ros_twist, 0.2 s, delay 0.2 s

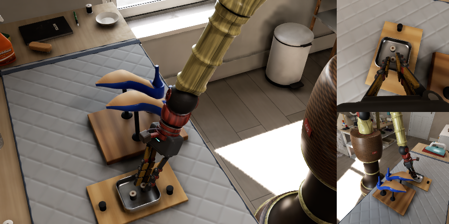R 707 161 50, 37 31 -88, 63 -78 -1, 18. Camera 666 835 988, -2 -71 -70, -100 3 1

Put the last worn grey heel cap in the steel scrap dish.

twist: {linear: {x: -0.001, y: 0.001, z: -0.003}, angular: {x: 0.00, y: 0.00, z: 0.00}}
gripper: {position: 0.000}
